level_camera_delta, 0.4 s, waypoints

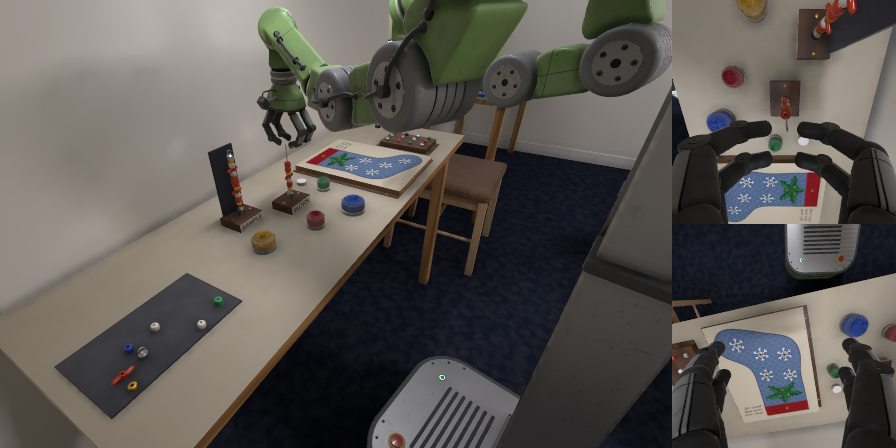R 168 289 948, 0 100 0, -67 0 -74, 126, tips 18 -74 147, 18 74 147, -18 74 147, -18 -74 147. L -124 322 852, -1 100 1, -84 -1 54, 24, tips 18 20 130, 18 -20 131, -18 -20 131, -18 20 131. Base. Camera 495, -1 55 83, 100 2 0

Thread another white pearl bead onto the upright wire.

R500500499 L489501404499500500500t500500500i500500500m500500500r500500500 B500500500
